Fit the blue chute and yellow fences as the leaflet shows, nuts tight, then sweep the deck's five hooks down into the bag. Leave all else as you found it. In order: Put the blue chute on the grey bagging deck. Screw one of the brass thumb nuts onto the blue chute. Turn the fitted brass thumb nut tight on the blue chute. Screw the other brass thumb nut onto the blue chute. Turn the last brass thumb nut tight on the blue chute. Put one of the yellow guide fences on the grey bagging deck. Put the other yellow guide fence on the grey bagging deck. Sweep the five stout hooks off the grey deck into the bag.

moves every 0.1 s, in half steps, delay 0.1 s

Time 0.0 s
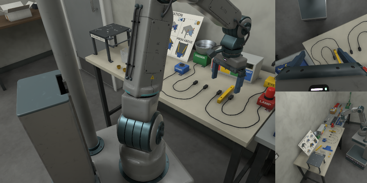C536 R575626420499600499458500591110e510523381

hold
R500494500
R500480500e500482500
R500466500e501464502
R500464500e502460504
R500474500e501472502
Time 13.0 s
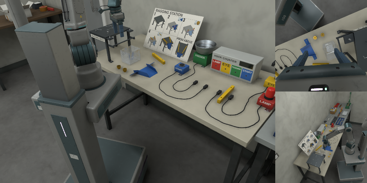C536 R463619557502600494461507592088e426513496

R574534440494570498500
R574540440493570500477e506516554
R574546440494570501500e511524570
R571556443494568501486e524530579
R562576449494558501500
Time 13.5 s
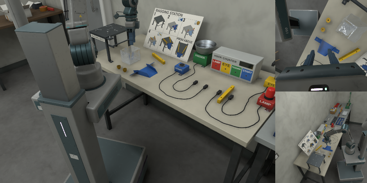C536 R485630539495599488531513594031e430518512

R550596462497544500500
R528604478497526500500
R513600489498512499500
R502576497
R500548500
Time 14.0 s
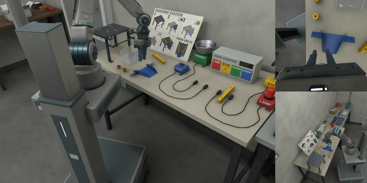C536 R494653532491599487557516581030e442529529

R500524500
R499512502
R499504502
hold
hold
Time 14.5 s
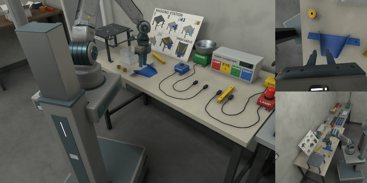C536 R494660532491599487557516581030e445533533

R499518494
R499536492500500503500
R497548490
R495548489
R494542491
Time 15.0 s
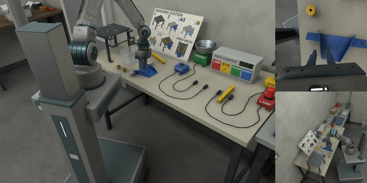C536 R493668530490599487557516581030e449536535

R496530495
R498516499
hold
hold
R500500500500500500470
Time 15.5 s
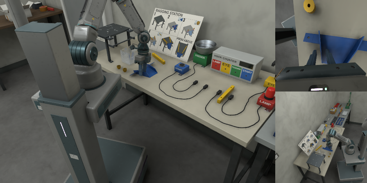C536 R493674529490599487557516581030e453540538

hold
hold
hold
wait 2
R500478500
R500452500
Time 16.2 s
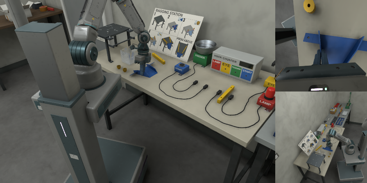C536 R493673529490599487557517581002e453539537

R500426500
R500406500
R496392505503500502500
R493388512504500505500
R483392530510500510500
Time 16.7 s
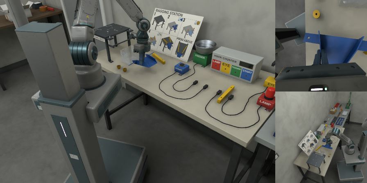C536 R492653530490599488557516581002e442528527

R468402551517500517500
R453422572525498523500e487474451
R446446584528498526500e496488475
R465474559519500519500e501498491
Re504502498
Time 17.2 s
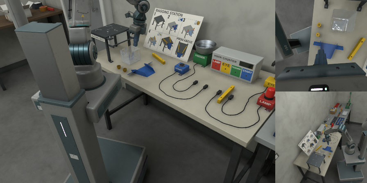C536 R482629546473596507554510584000e436518511

hold
hold
R513514479491500491510
R526532457483502483525
R534560443475502477500
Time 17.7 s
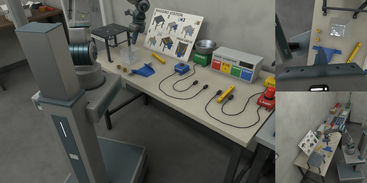C536 R484631544475597504554511583023e436519513

R536584440472502474503
R529600454480502480500
R514602473490502490500
R507580488496502495500
R502552497
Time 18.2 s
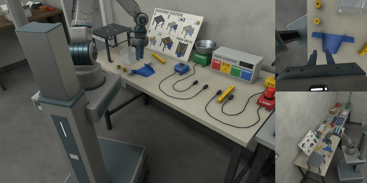C536 R490654532490599487558516580028e441530530

R500528500
R500514500
R499506502
hold
hold
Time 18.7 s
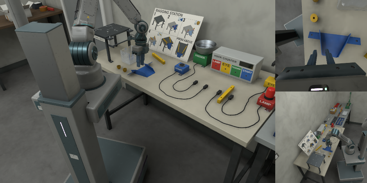C536 R490660532491599488558515580028e443532532

hold
R500516497
R498536496499500502500
R496548495
R496550495
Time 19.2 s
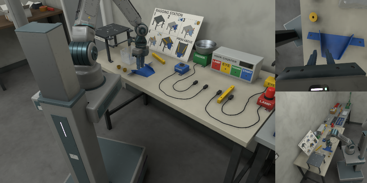C536 R490665532490599487558516580028e445534534

R495542494
R496530495
R498516499
hold
R500500500
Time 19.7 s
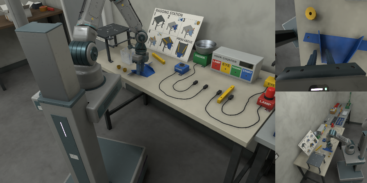C536 R489673531490599487558516580028e451539538

R500498500500500500472
hold
R500500500
hold
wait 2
R500476500
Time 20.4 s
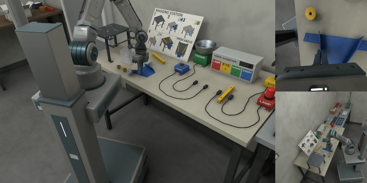C536 R489673531490599487558516580002e451539538

R500448500
R498414499
R499392502
R495380511504500505500e442440430
R487380525509498509500
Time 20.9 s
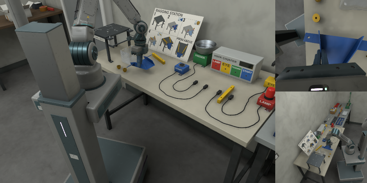C536 R489657531490599487558516580002e441529529

R471390550518498516500
R457406575527498524500
R445432599534498532500
R438456613539498538500
R435474616541500539500
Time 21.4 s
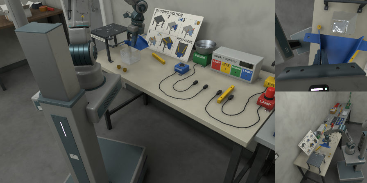C536 R480630546473596505555511583002e435519511

R441486608539500535500
R456494581530500527500
R471496553519502519500
R484498528512502511500
R493500517
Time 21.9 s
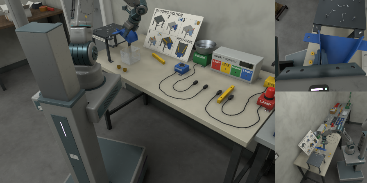C536 R467626570449580530553502585002e440522517

R497500508503500502500
hold
hold
R488508513
R472516529502500501500
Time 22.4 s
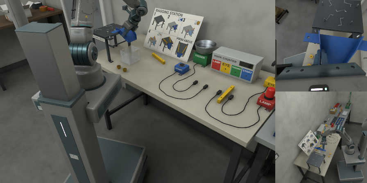C536 R466626572447578533553501585002e441523518

R462524542e487512528
R460526545503500502500e485514531
R468526534
R480524520
R492516507
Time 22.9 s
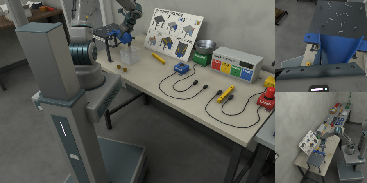C536 R456633582445577533553501585002e438526525

R498506503
hold
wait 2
R500502500
R501506498
R501510498
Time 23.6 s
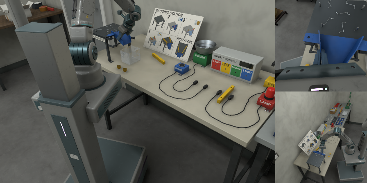C536 R456635583446577534553500585002e438527526

R500510500
R500510500
R500508500
R501508498
R501508498
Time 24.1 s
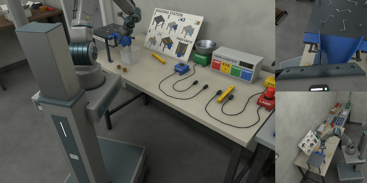C536 R456638583445577534553500585002e439528528

R500508500
R500508500
R500508500
R500500500
hold
